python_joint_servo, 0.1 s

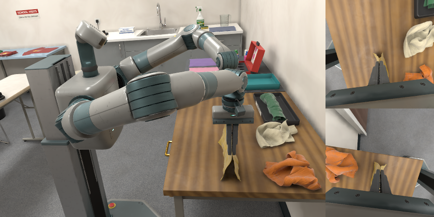R joints 122 34 -118 101 -66 77 -33, 604 -192 947, 0 0 -100, -100 -1 0, 3. L joints 114 18 -107 93 113 -80 -19, 602 33 948, 0 0 -100, 100 2 0, 3. Torso joints 573. Base. Camera 523 -1005 1497, -16 89 -42, 99 14 -9
right.servo_j([2.125, 0.590, -2.068, 1.754, -1.147, 1.341, -0.584])
right.gripper.move(0.003)
left.servo_j([1.992, 0.306, -1.859, 1.623, 1.967, -1.404, -0.329])
left.gripper.move(0.003)
torso.move(0.573)
base.move(0.000, 0.000, 0.000)

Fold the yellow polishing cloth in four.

right.servo_j([2.126, 0.573, -2.056, 1.693, -1.132, 1.371, -0.620])
right.gripper.move(0.005)
left.servo_j([1.998, 0.288, -1.855, 1.556, 1.977, -1.433, -0.382])
left.gripper.move(0.002)
